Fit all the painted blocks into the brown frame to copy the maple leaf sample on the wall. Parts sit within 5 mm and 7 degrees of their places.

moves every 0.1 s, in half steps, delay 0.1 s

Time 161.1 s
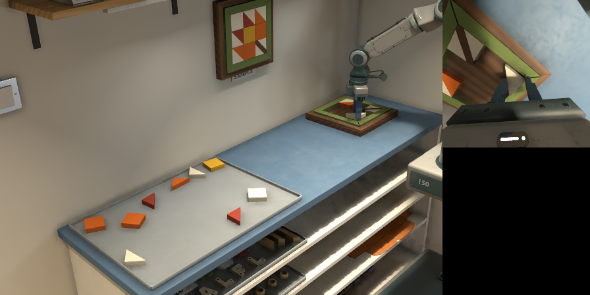C526 R619710746500600501499501400038e683604707

R499516496
R499514494e505510507
hold
hold
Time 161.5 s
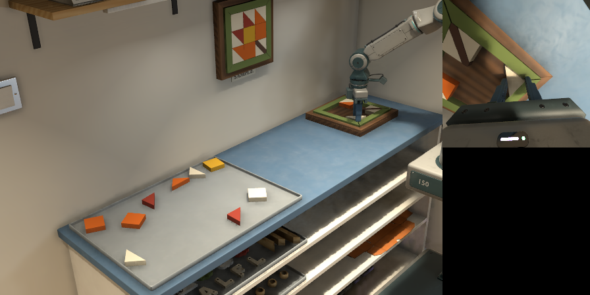C526 R619713745500600501499501400038e683606708

R500500500
hold
R500500500500500500514
hold
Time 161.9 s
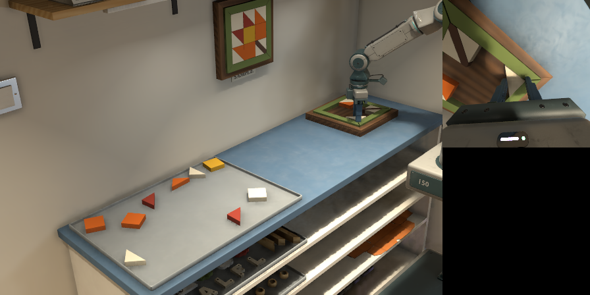C526 R619713746500600501499501400038e683606708

hold
hold
R500498500
R500484500
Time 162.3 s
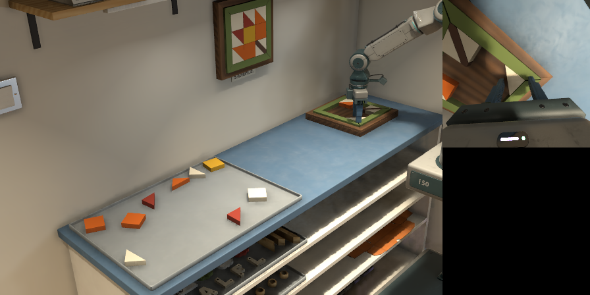C526 R619712746500600501499501400052e683606708

R493470497
R468464487500498500500
R436470475500494500500
R404484464500484500500
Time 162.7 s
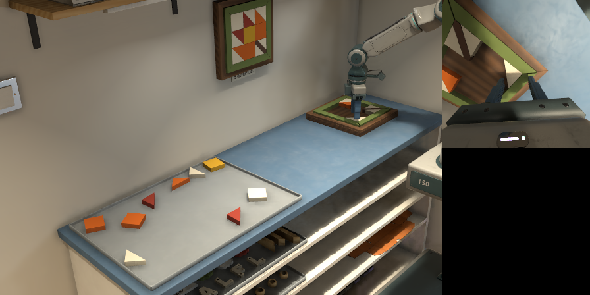C526 R613706743500600501501501400052e680604707

R386496456500474500500
R378502454500466500500
R376502454500462500500
R376502452500458500500
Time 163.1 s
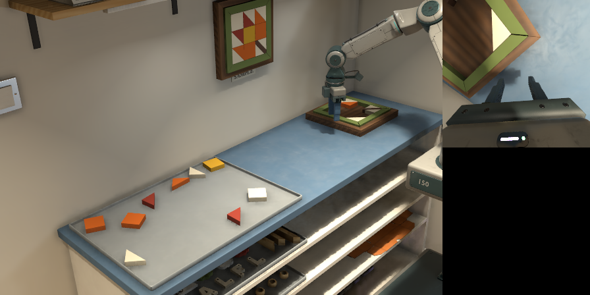C526 R586706733500600500526500403052e665609710

R376504452500456500500
R378506452500454502500e405540498
R378504454500454502500
R378502454500458500500
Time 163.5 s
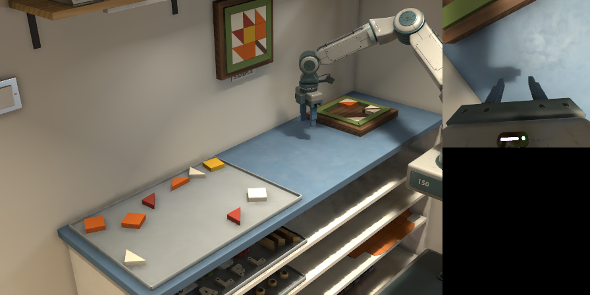C526 R564707724500600500552500415052e646618710

R380504453500462500500
R391504458500468500500
R408504465500476502500
R431502474500486502500
